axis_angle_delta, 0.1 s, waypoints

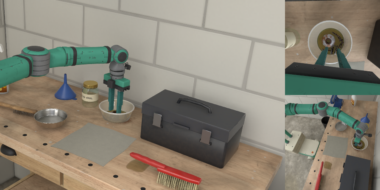R 852 -46 55, 0 1 -100, -16 -99 -1, 40. Camera -483 -965 826, 80 46 -39, 53 -85 8

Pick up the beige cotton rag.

position: -0.3 0.0 4.5; rotation: -0.01 0.02 -1.00 0.9; gripper: 4.4
